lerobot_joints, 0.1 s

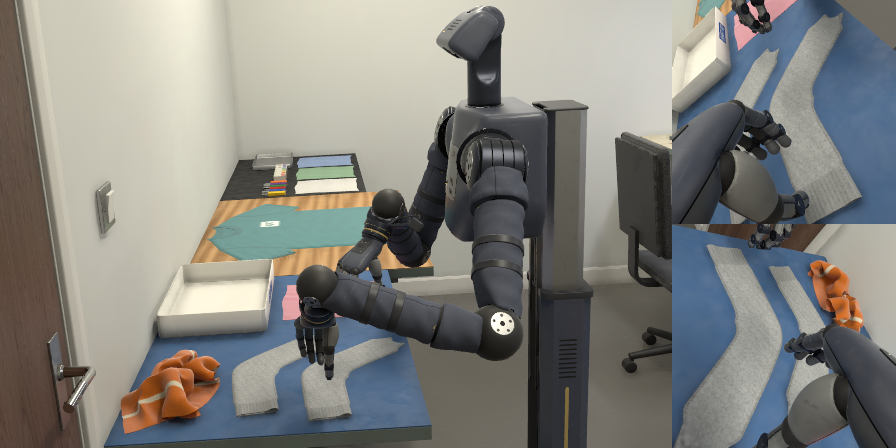R joints 19 11 -58 132 9 -97 26, 329 48 114, 0 0 -100, 75 66 0, 96, tips 15 -12 123, 21 106 124, 4 106 125, -13 107 122, -28 104 102. L joints 7 43 4 104 82 -99 -68, 409 320 93, 0 0 -100, -8 100 0, 48, tips 15 -15 124, 21 -78 125, 4 -79 125, -12 -79 122, -27 -81 109. Torso joints 732. Base. Camera 372 1731 748, 0 -97 -26, -100 1 -6
{"right_j1.pos": 19.2, "right_j2.pos": 11.5, "right_j3.pos": -58.2, "right_j4.pos": 132.0, "right_j5.pos": 9.2, "right_j6.pos": -96.7, "right_j7.pos": 26.2, "right_grip.pos": 100, "right_thumb_x.pos": 15.1, "right_thumb_y.pos": -12.0, "right_thumb_z.pos": 123.1, "right_index_x.pos": 21.1, "right_index_y.pos": 105.6, "right_index_z.pos": 124.3, "right_middle_x.pos": 4.0, "right_middle_y.pos": 106.3, "right_middle_z.pos": 125.3, "right_ring_x.pos": -12.5, "right_ring_y.pos": 106.6, "right_ring_z.pos": 121.6, "right_little_x.pos": -28.1, "right_little_y.pos": 104.4, "right_little_z.pos": 102.2, "left_j1.pos": 7.0, "left_j2.pos": 43.0, "left_j3.pos": 3.6, "left_j4.pos": 104.4, "left_j5.pos": 81.8, "left_j6.pos": -98.5, "left_j7.pos": -68.4, "left_grip.pos": 50, "left_thumb_x.pos": 15.2, "left_thumb_y.pos": -15.1, "left_thumb_z.pos": 124.2, "left_index_x.pos": 21.0, "left_index_y.pos": -78.2, "left_index_z.pos": 125.4, "left_middle_x.pos": 4.1, "left_middle_y.pos": -78.8, "left_middle_z.pos": 125.2, "left_ring_x.pos": -12.4, "left_ring_y.pos": -79.3, "left_ring_z.pos": 121.6, "left_little_x.pos": -27.5, "left_little_y.pos": -81.3, "left_little_z.pos": 108.7, "t1.pos": 732.2, "forward.pos": 0.0, "left.pos": 0.0, "turn_left.pos": 0.0}

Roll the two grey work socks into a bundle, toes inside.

{"right_j1.pos": 18.3, "right_j2.pos": 12.1, "right_j3.pos": -58.9, "right_j4.pos": 132.1, "right_j5.pos": 8.3, "right_j6.pos": -95.6, "right_j7.pos": 26.4, "right_grip.pos": 84, "right_thumb_x.pos": 15.0, "right_thumb_y.pos": -0.1, "right_thumb_z.pos": 124.1, "right_index_x.pos": 21.1, "right_index_y.pos": 93.2, "right_index_z.pos": 125.4, "right_middle_x.pos": 4.0, "right_middle_y.pos": 93.9, "right_middle_z.pos": 125.3, "right_ring_x.pos": -12.5, "right_ring_y.pos": 94.2, "right_ring_z.pos": 121.6, "right_little_x.pos": -28.1, "right_little_y.pos": 95.4, "right_little_z.pos": 107.2, "left_j1.pos": 6.9, "left_j2.pos": 42.9, "left_j3.pos": 3.2, "left_j4.pos": 103.8, "left_j5.pos": 81.5, "left_j6.pos": -98.3, "left_j7.pos": -69.4, "left_grip.pos": 50, "left_thumb_x.pos": 15.4, "left_thumb_y.pos": -14.9, "left_thumb_z.pos": 124.2, "left_index_x.pos": 21.0, "left_index_y.pos": -78.0, "left_index_z.pos": 125.4, "left_middle_x.pos": 4.1, "left_middle_y.pos": -79.4, "left_middle_z.pos": 125.4, "left_ring_x.pos": -12.5, "left_ring_y.pos": -79.3, "left_ring_z.pos": 121.6, "left_little_x.pos": -27.4, "left_little_y.pos": -81.4, "left_little_z.pos": 108.7, "t1.pos": 732.1, "forward.pos": 0.0, "left.pos": 0.0, "turn_left.pos": 0.0}
